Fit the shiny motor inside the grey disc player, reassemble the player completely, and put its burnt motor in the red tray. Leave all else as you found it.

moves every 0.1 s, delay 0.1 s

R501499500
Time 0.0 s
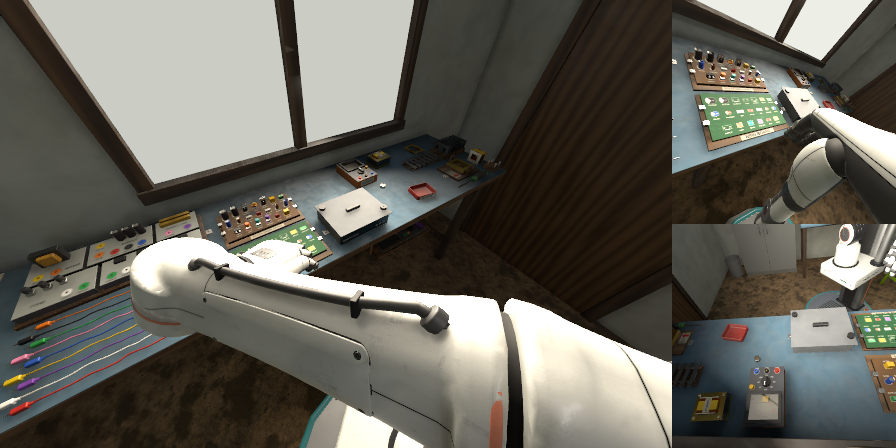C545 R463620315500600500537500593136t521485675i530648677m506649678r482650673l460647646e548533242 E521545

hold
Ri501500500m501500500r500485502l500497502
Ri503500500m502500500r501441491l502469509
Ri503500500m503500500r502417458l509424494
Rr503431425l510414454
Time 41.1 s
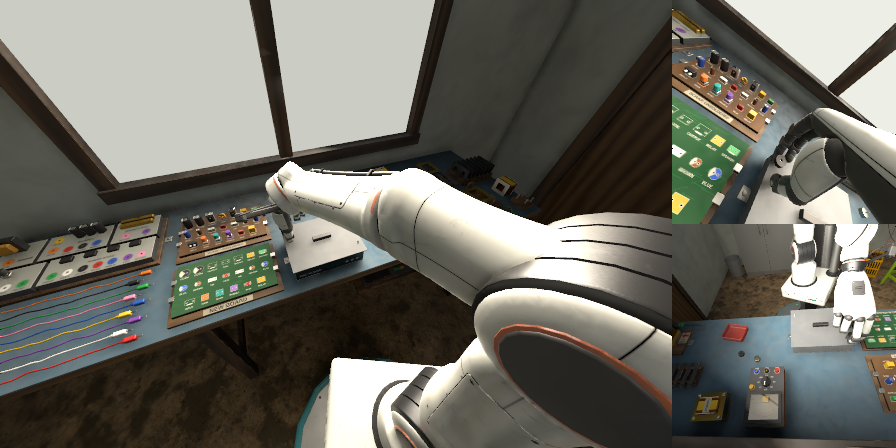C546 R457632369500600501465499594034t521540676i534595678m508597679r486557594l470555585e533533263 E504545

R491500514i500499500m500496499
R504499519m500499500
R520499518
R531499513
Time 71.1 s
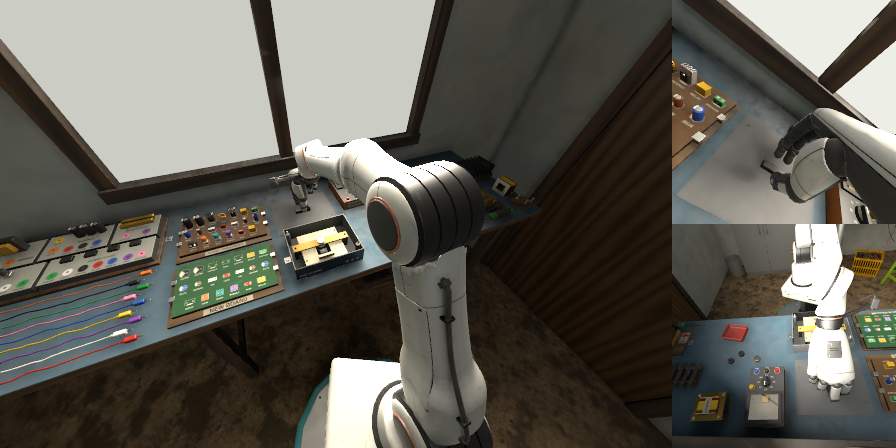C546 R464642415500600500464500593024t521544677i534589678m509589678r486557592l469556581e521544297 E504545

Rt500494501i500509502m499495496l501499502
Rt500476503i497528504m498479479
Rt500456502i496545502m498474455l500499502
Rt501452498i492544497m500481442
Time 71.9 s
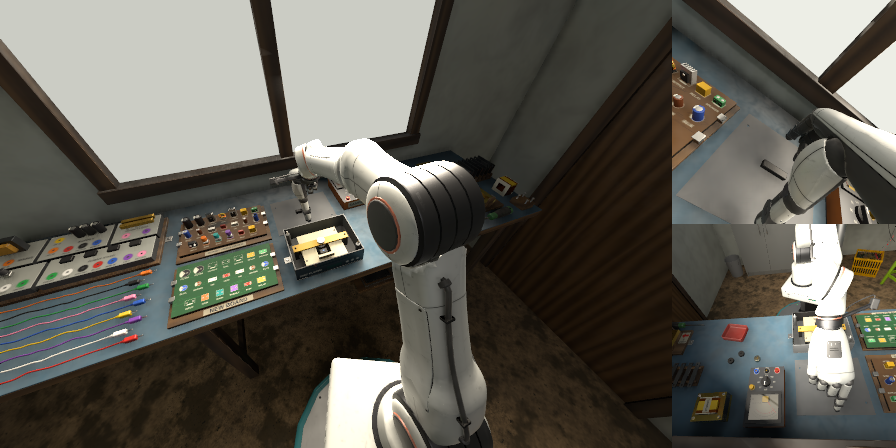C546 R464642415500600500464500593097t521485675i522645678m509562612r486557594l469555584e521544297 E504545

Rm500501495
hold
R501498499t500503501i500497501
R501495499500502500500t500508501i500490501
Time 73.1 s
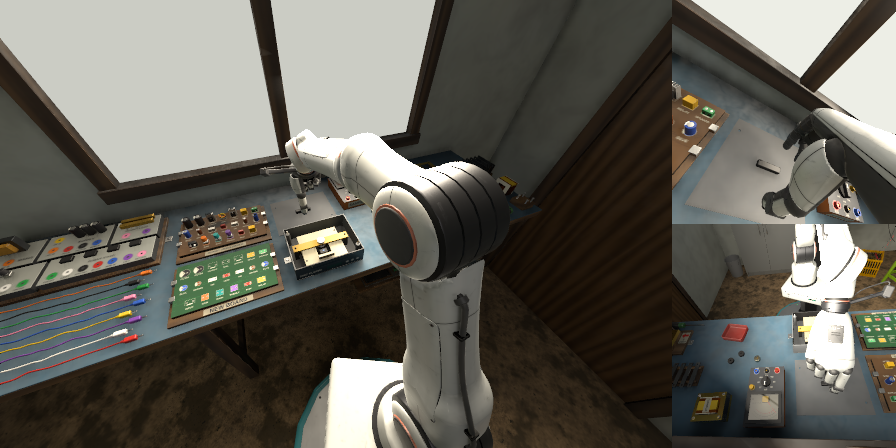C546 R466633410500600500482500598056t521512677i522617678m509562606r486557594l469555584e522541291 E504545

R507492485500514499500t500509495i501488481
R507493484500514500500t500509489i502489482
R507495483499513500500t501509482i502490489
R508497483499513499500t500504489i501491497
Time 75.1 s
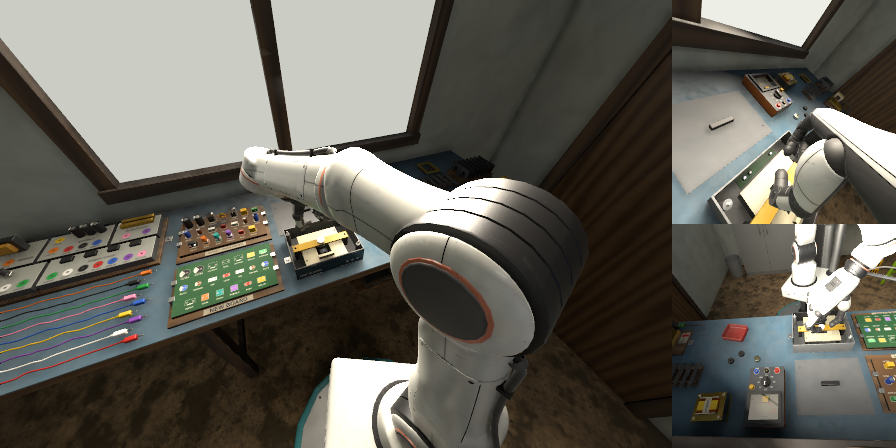C546 R481629376499600501577500564014t524542654i525592657m509562606r486557594l470555585e523535275 E504545

R507502483499513499500
R507503483499512499500
R507504484498511500500
R507504486498509500500
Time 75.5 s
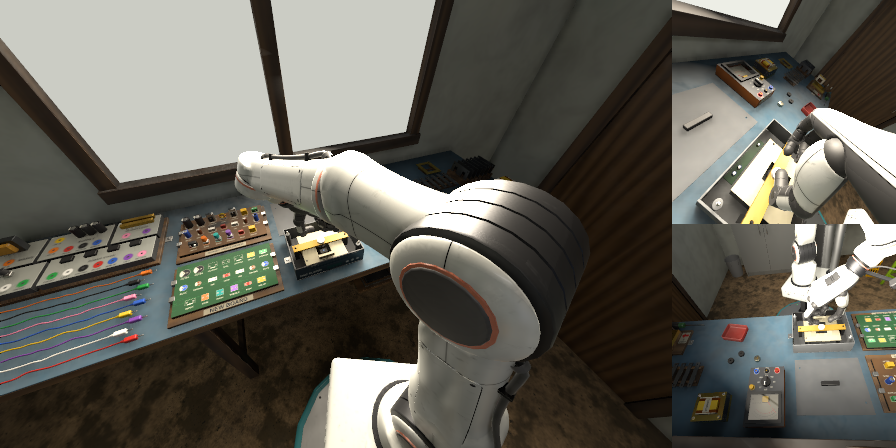C546 R484630369500600501588500548014t524542654i525592657m509562606r486557594l470555585e523535274 E504545

R506504487499507500500
R505505489499505500500
R504506492499504500500
R502506495499503500500
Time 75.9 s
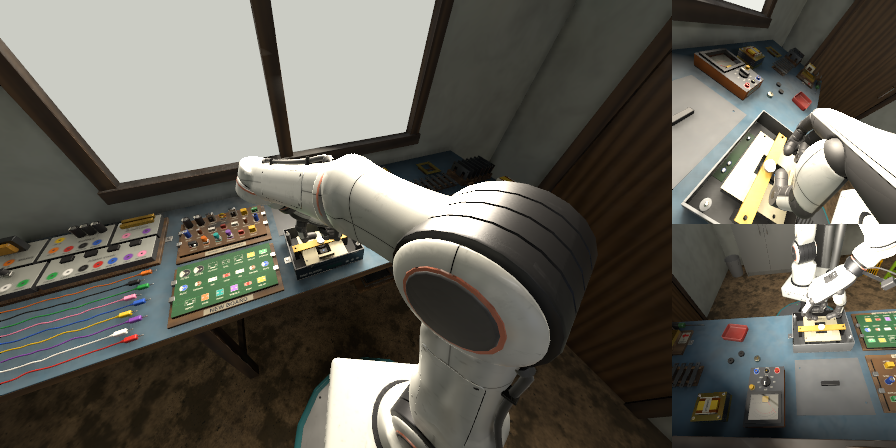C546 R486632364499600500592500539014t524542654i525592657m509562606r486557594l470555585e524535273 E504545

R501505497500502500500
R502503499
hold
hold
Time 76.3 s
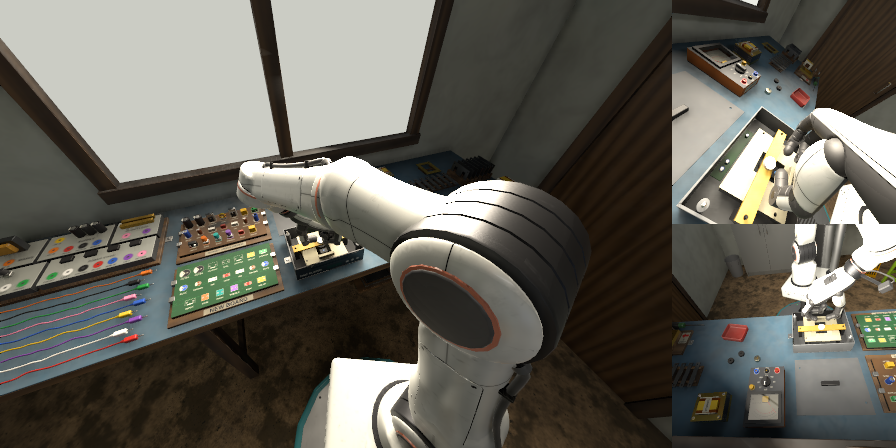C546 R487634363500600500593500536014t524542654i525592657m509562606r486557594l470555585e523535274 E504545

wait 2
R498502504
R496505508500501500500
R496508508
R498509505
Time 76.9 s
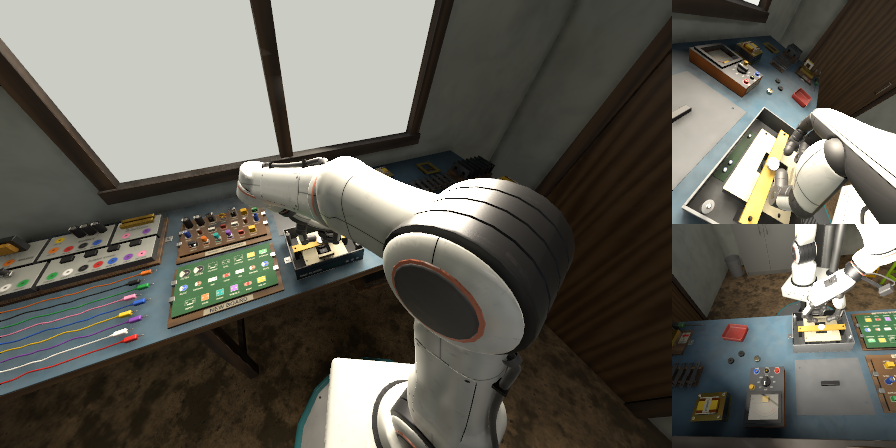C546 R486635365500600500593500536014t524542654i525592657m509562606r486557594l470555585e521536276 E504545

R499508502500500500500
R500507500
R501506499
R501504499
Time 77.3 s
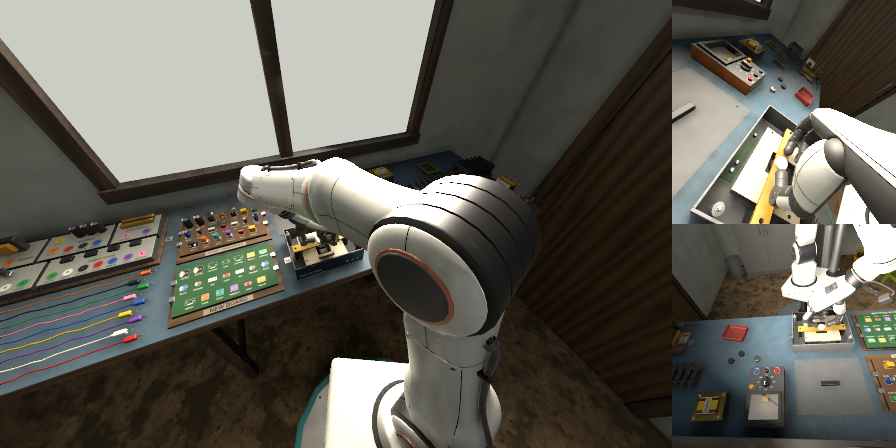C546 R485639366500600500594500535014t524542654i525592657m509562606r486557594l470555585e519537278 E504545

hold
hold
hold
Rt500504500i500495500
hold
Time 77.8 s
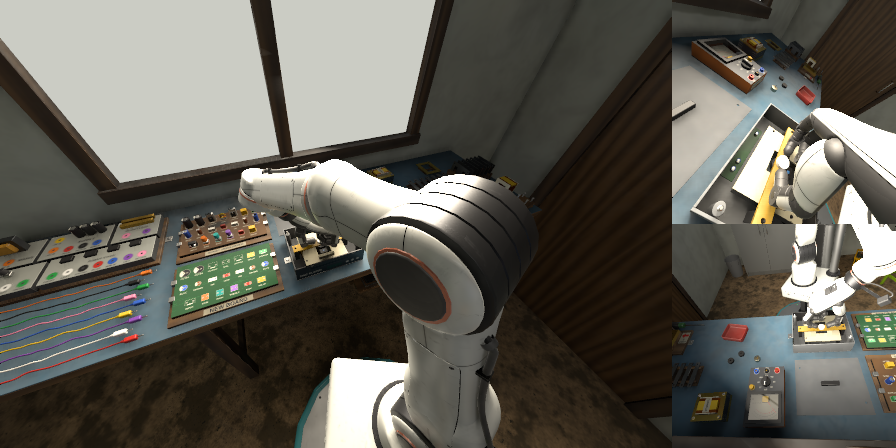C546 R485640366500600500594500535014t524542654i525592657m509562606r486557594l470555585e519537278 E504545

Rt500504500i500495500
Rt500503500i500500499
Ri500500499
Rt500502500
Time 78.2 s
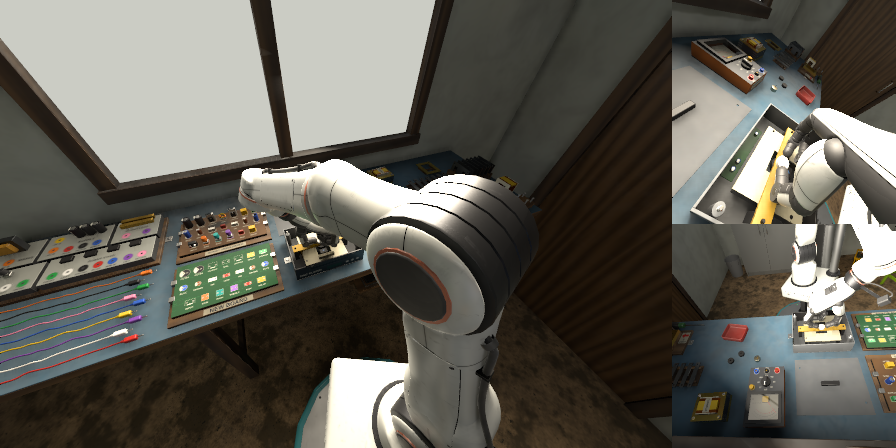C546 R485640366500600500594500535007t524547655i525589656m509562605r486557594l470555585e519537278 E504545

Rt500503500
Rt500503500
Rt500500499i500499500
Rt501501499i501496499m500500498r500500497l500501498
Rm500500496r500500496l500501497
Rt500502499m500499495r500500496l501500496
Rt500503499m500500496r500501496l500501497
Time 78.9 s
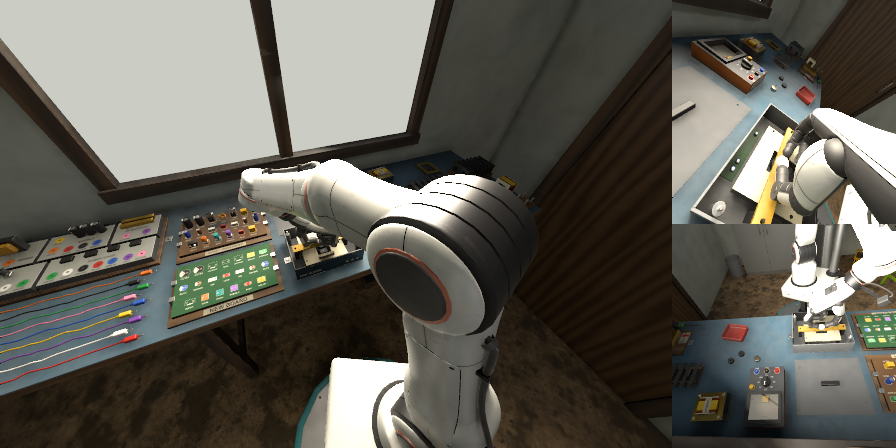C546 R485640366500600500594500535006t525548654i525588656m509562603r486557591l470556583e519537278 E504545

Ri500497499m500500497l500501497
Rm500501498r499501498
hold
R501500500m500500499r500500499
R501501500
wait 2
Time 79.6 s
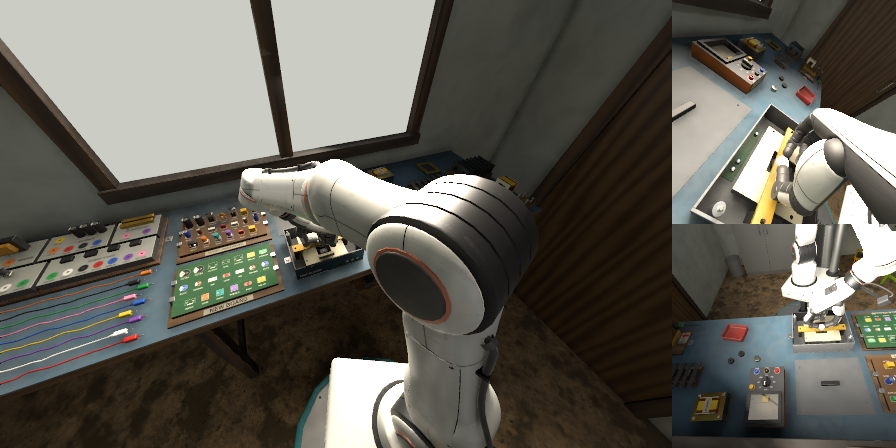C546 R485640366500600500594500535006t524548654i525588656m509562598r486558587l470557579e519537279 E504545

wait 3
Rt500501500i500498500
Rt500500499i500499500
Rt500499500i500501500
Rt500498500i500502500
Rt500497501i500503500
Rt500497500i499503500
Rt500496500i499503500
Ri499503500
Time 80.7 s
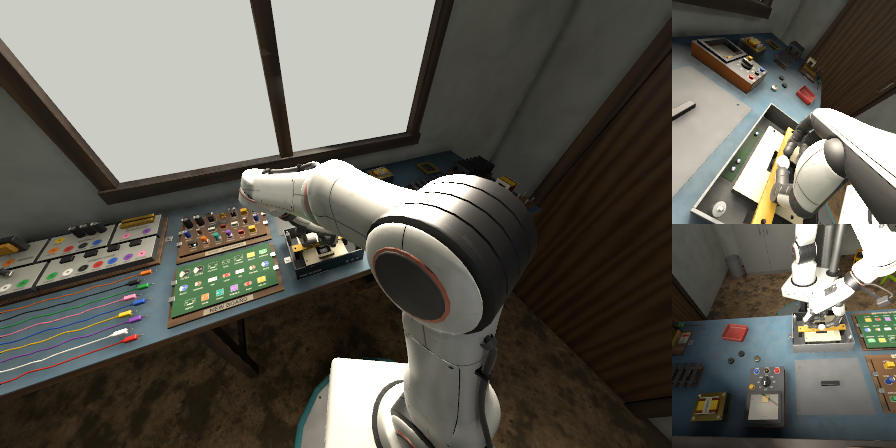C546 R485641366500600500594500535010t524545654i524591656m509562598r486558587l470557579e519537279 E504545

Ri500503500
hold
Ri500501500
Ri500499500
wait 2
Rt500504501i500496501m500500508r500499507l501499506
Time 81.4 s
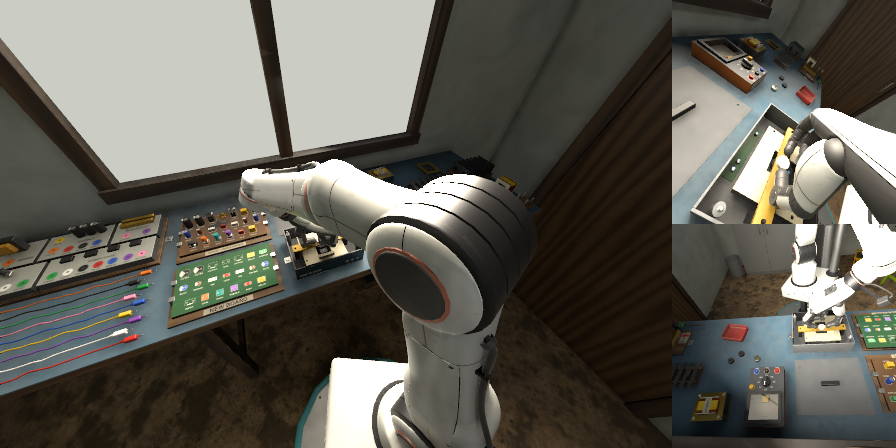C546 R485641366500600500594500535014t524542654i524593656m509562598r486558587l470557579e519537279 E504545

hold
Ri500495500
Rt501502500i501495500l500500501
Ri501495500
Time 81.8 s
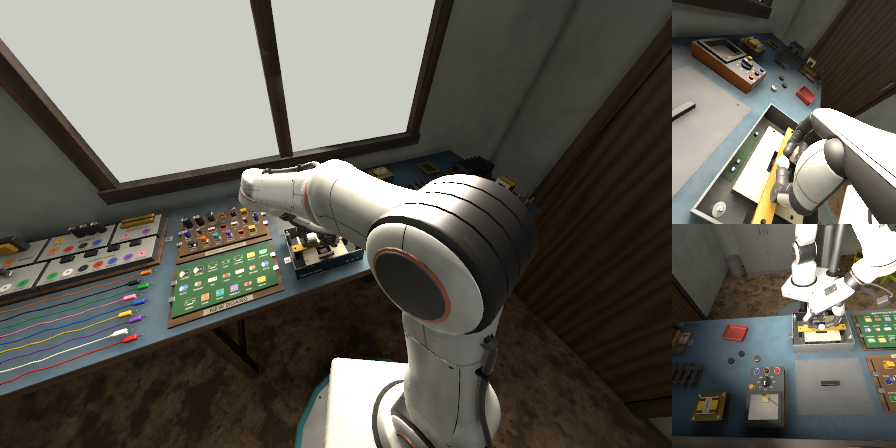C546 R485641366500600500594500535008t524546655i525589657m509562605r486557594l470556585e519537279 E504545

Rt500498500i500500499
Rt500500498i500497498m500500499r500500499l500500499
Rt501504497i501494497m500499495r500500496l501500496
Rt501508496i502491496
Rt501506498m500500495r500500496l501501496
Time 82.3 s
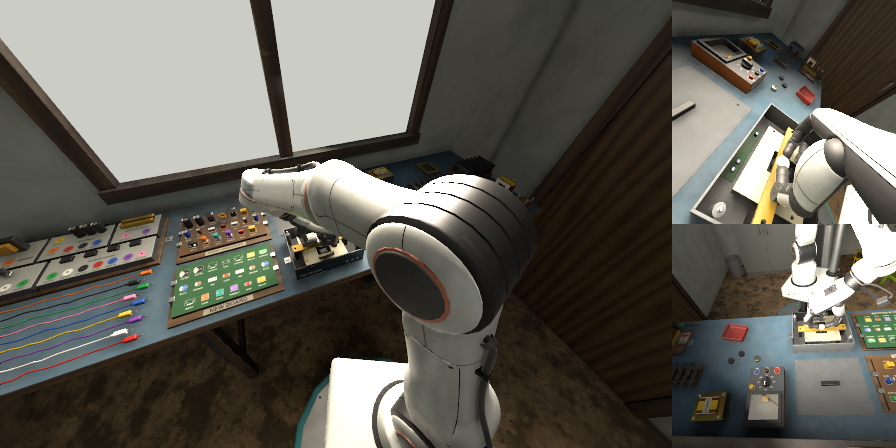C546 R485641366500600500594500535006t525547653i525587656m509561603r486557591l470556582e519537279 E504545

Rt500506498i501492497m500500495r500500496l501501496
Ri501491497r500500496
Rt500507498m500500496r500501496l500501497
Rt501507498m500500496r499501496l500501497
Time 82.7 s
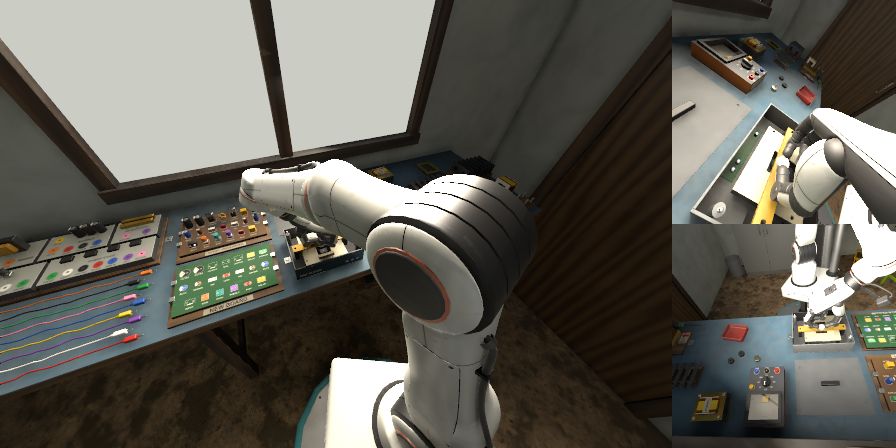C546 R485641366500600500594500535005t524547653i525587656m509561597r487557587l471557578e519537279 E504545

hold
R500498499m500500496r499501496l500501497
R500495499
R500490499i502491496m500501497r500502497l500501498
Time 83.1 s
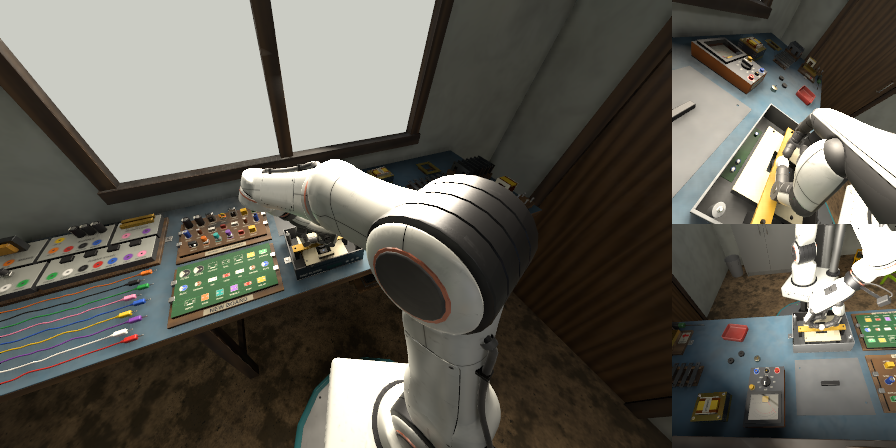C546 R485640366500600500594500535005t525548654i525587657m509561592r486558582l469558574e519537279 E504545

R500485500
R501481500m500502498r500502499l500501499
R503479499t500507497i501490496m500502499r499502499
R509480499t500503499
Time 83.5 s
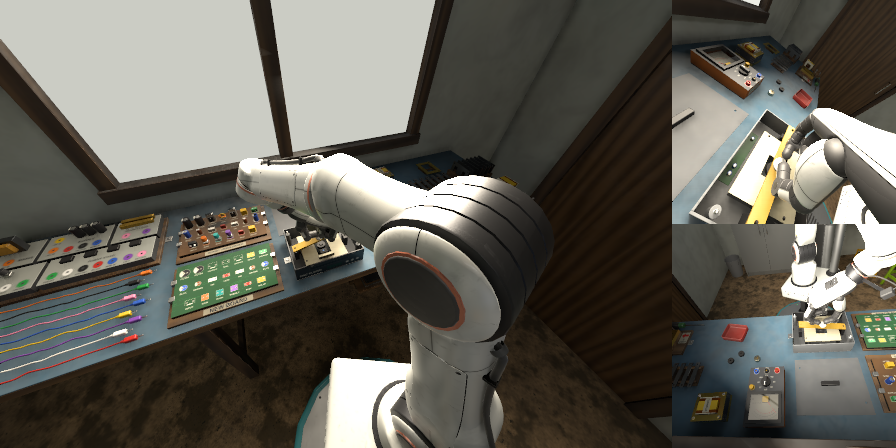C546 R485634366500600500594500535000t526554652i526581654m509563589r486560580l469559573e520536277 E504545

R519484499t500503500i501495499
R517491499t500503500i500497500
Rt499497504i499502504m499498517r501497514l501496512
Rt499500503i499500503
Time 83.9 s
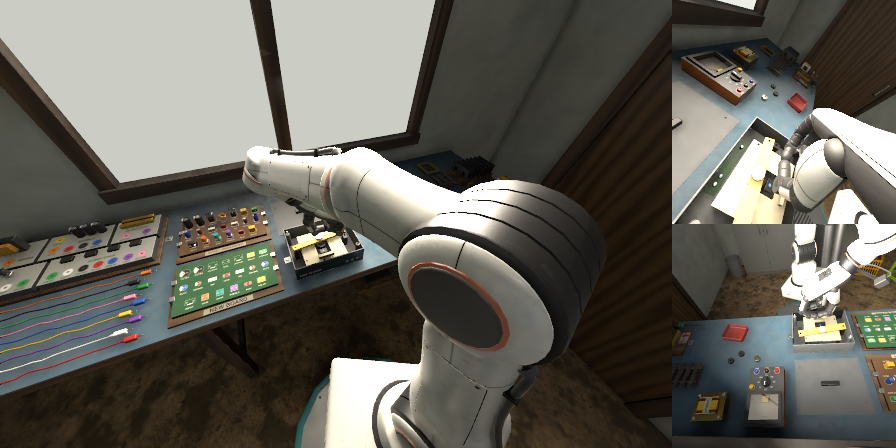C546 R490628366499600500594501535000t525557652i527575653m509564589r485560580l469559573e524535274 E504545

R501499500500500500500t499502502i500498502r500498511
Rt500504501
Rt500495500i499505500
R499497499t500488501i498511499
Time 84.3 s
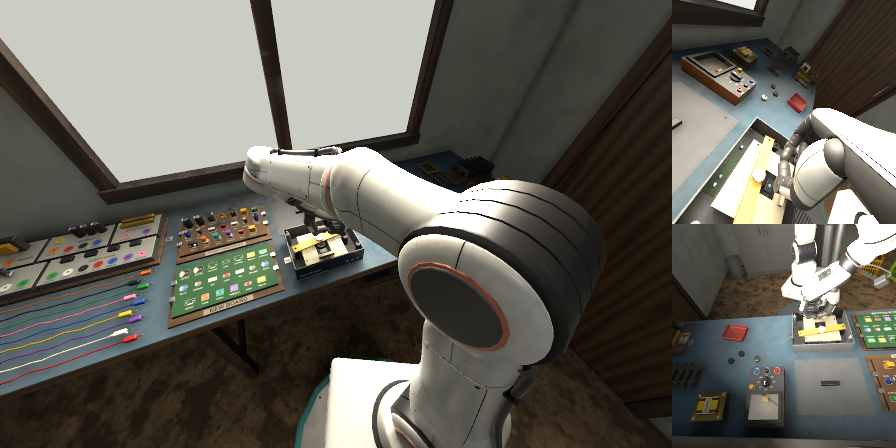C546 R491628366499600500594501535000t524557655i526576657m509561605r486557593l469556584e525535273 E504545

R497497500500498500500t500485500i499515500
R494502501500495500500
R493507501500493500500
R494509500500492500500
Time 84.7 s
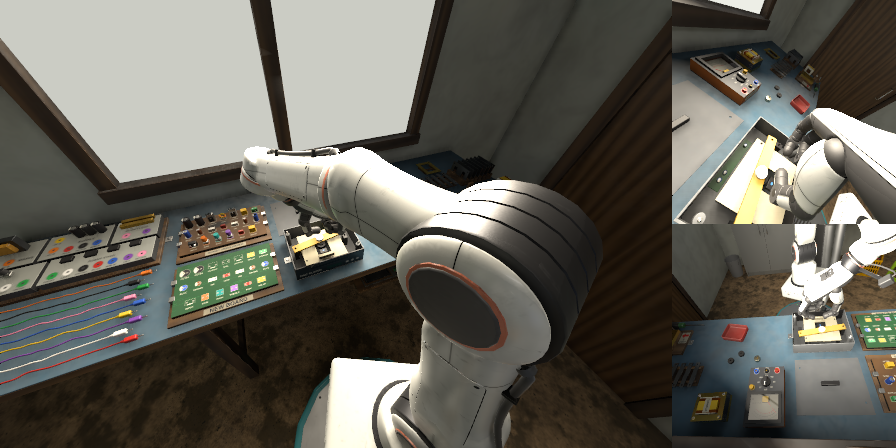C546 R488629367500600499592500540013t524542655i525591657m508562606r486557593l469556584e524535274 E504545

R496509500501493500500i499500500
R499508499501495500500
R500505499500497500500
hold
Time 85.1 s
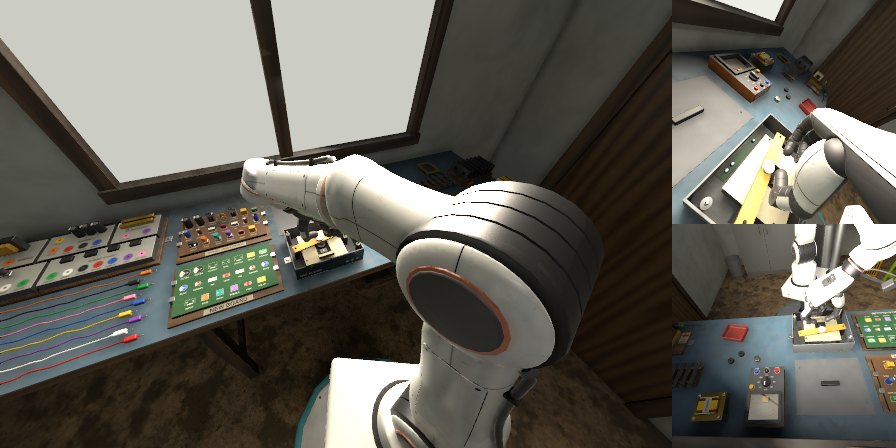C546 R487633367500600500588500548014t524541655i525592657m508562606r486557593l469556584e524535273 E504545

R501500500
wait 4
R500501501
R499502503
R499503503
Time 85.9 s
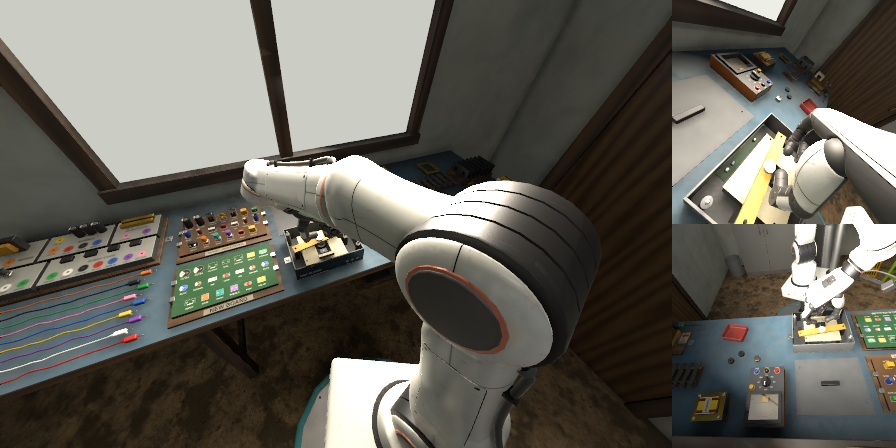C546 R486633367500600499587500549014t524541655i525592657m508562606r486557593l469556584e524535273 E504545

R500503503
R500503503501499501500
R499503502
R499503501
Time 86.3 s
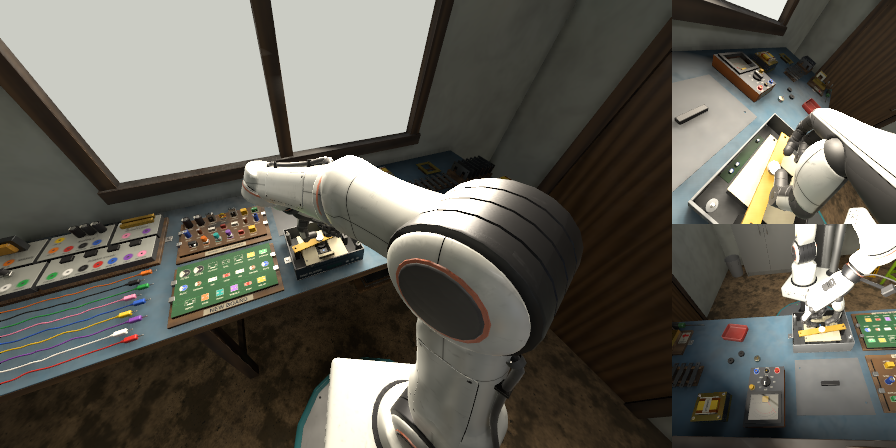C546 R486635369500600500587500549014t524541655i525592657m508562606r486557593l469556584e523535275 E504545

R499503502
R500503502
R500504501
R500504500
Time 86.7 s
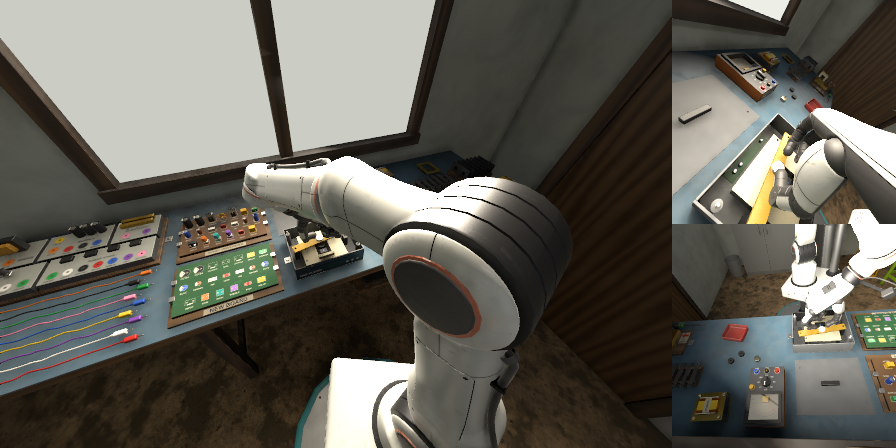C546 R485637370500600500587500550014t524541655i525592657m508562606r486557593l469556584e522536276 E504545

R500504500
R501504500
R501504500
R501503499
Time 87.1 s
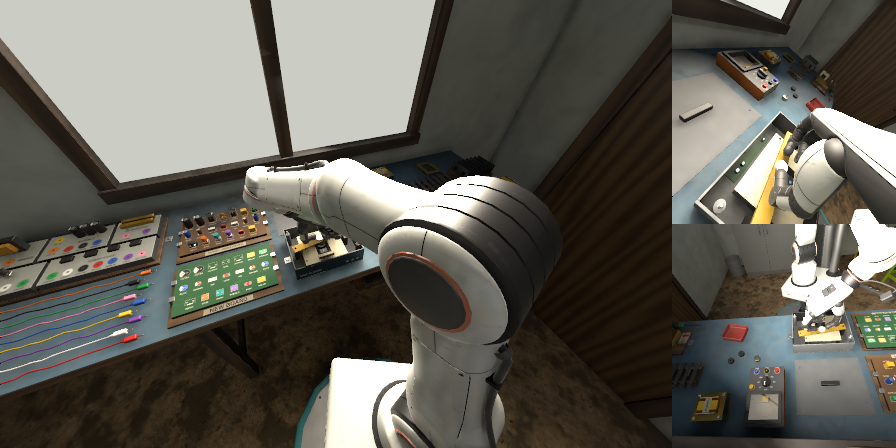C546 R485639370500600500587500550014t524541655i525592657m508562606r486557593l469556584e521536277 E504545

R501502499
R501502499
R501502499
R501502499
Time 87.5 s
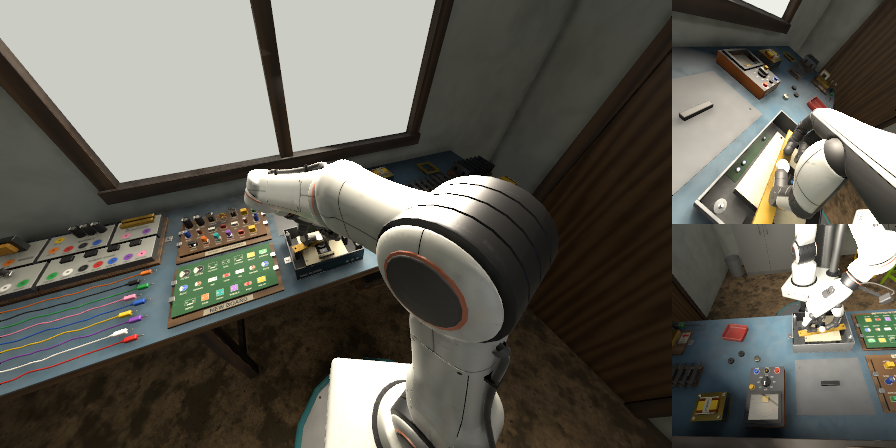C546 R485641370500600500587500550014t524541655i525592657m508562606r486557593l469556584e521536277 E504545

R501502500
R501499499
hold
hold
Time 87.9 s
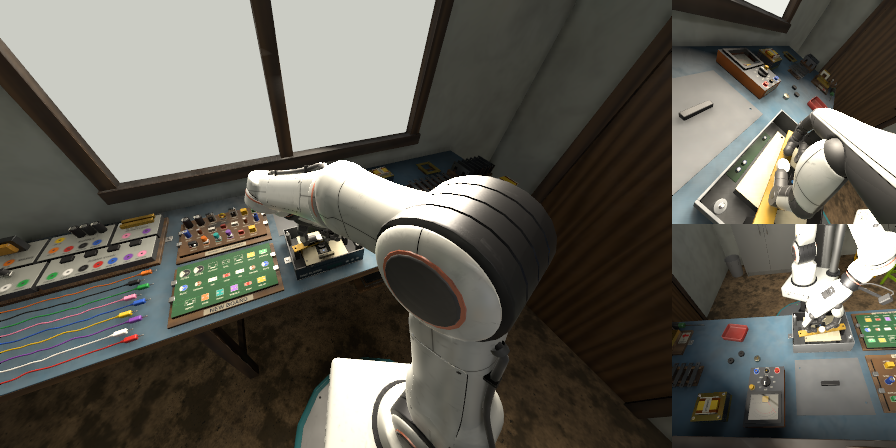C546 R485641370500600500587500549014t524541655i525592657m508562606r486557593l469556584e521536277 E504545

hold
Ri500500499
hold
R500498500i500495500
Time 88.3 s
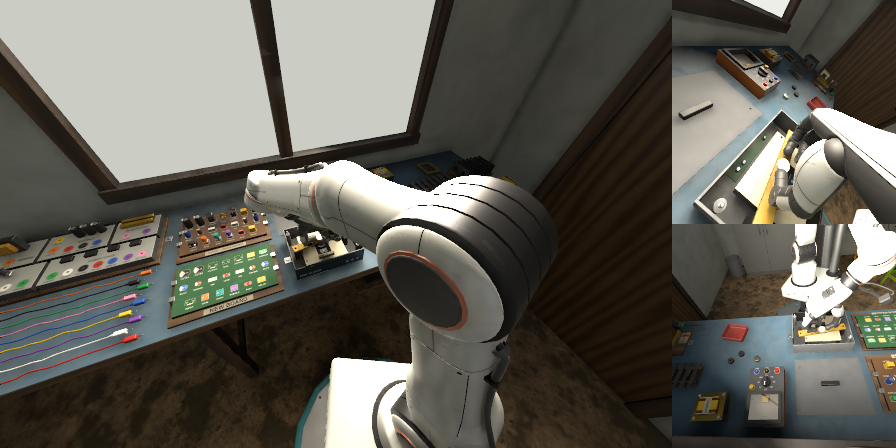C546 R485641370500600500587500550014t524541655i525592657m508562606r486557593l469556584e521536277 E504545

R500496500
R501495500
Ri501494500
hold
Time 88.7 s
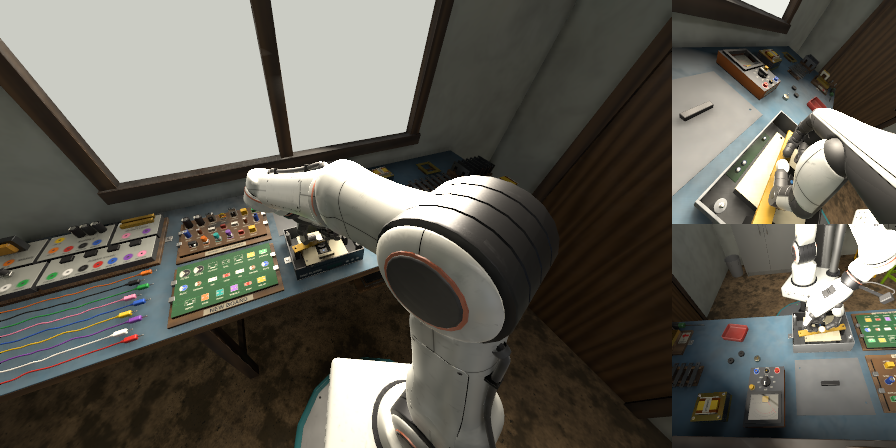C546 R485640370500600500587500550012t524541655i525588657m508562605r486557593l469556584e521536277 E504545

Ri501494500
Ri500494500
Ri500494500
Ri501494500
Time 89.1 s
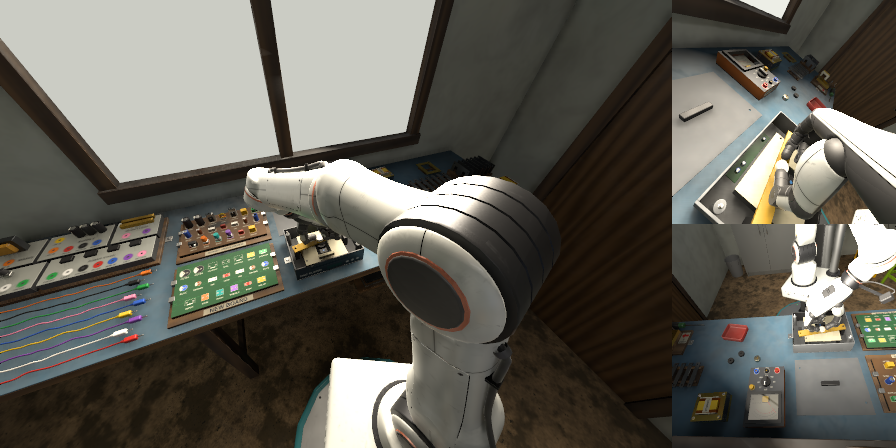C546 R485640370500600500587500550009t524542655i526582657m508562605r486557593l469556584e521536277 E504545

Rt500504499i500498498
Rt501508498i501495496m500500497r500500498l501500498
Rt501511496i501492494m500499495r500500496l501501496
Rt501511496i502490495m500500495r500500496
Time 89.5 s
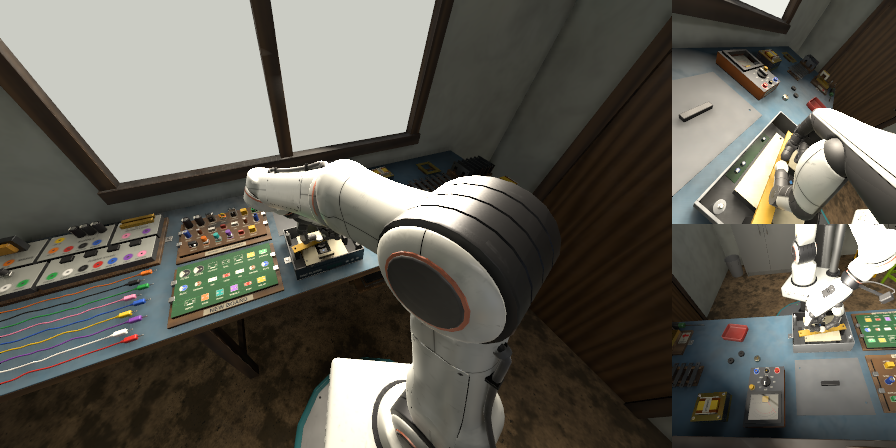C546 R485640370500600500587500550008t524542655i526581658m509562605r486557593l470556584e521536277 E504545

Rm500500495r500500496l501501496
R501499499m500500495r500500496l501501497
R501496499m500500496r500501496l501501497
R501492499m500500496r500501496l500501497
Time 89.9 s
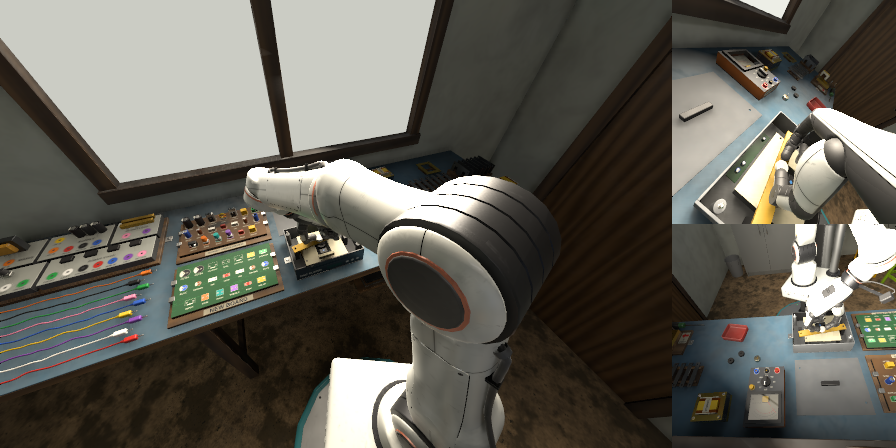C546 R485640370500600500587500550008t524542655i526581658m509562598r486557588l470557579e521536277 E504545

R500487500m500500496r500501496l500501497
R501484500m500500496r500501496l500501497
R502481499m500501496r500501496l500501497
R505479499
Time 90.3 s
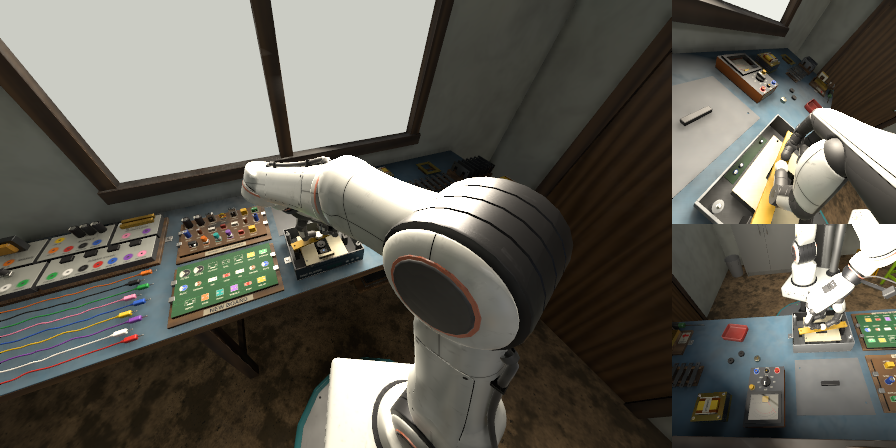C546 R485635370500600500587500549008t524542655i526580658m509562593r486558583l470559575e522536275 E504545

R515482499500501500500m500502498r499502498l500501498
R525486499
R533491498500502500500
R538494498
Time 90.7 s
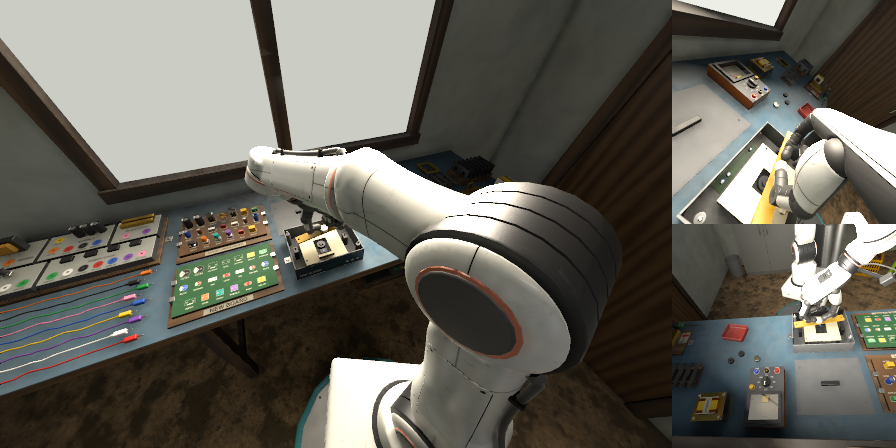C546 R491627370500600500587500549009t524542655i526580658m509564590r486560580l469560572e527534272 E504545

R542497498500502499500
R546498497500503499500
R549499497500503499500
R551499497500503499500
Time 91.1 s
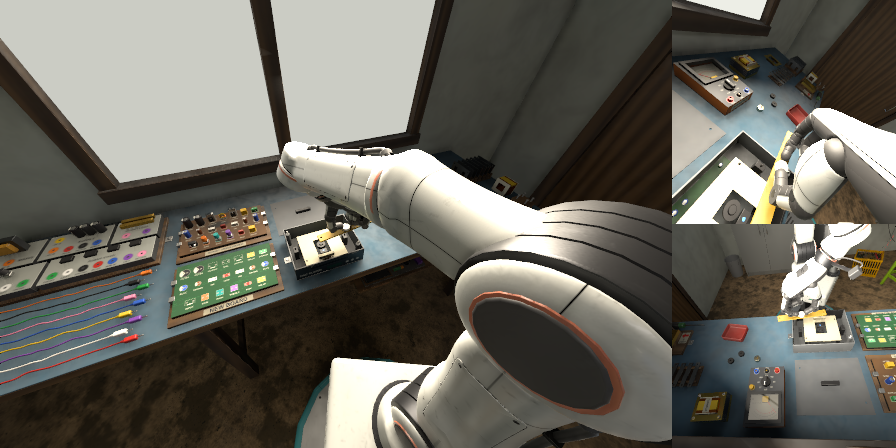C546 R509626369499600500589501546009t524542655i526580658m509564589r486560580l469560572e533533265 E504545

R553500497501504499500
R553503497501504499500
R550511497500504499500
R546520498500503499500
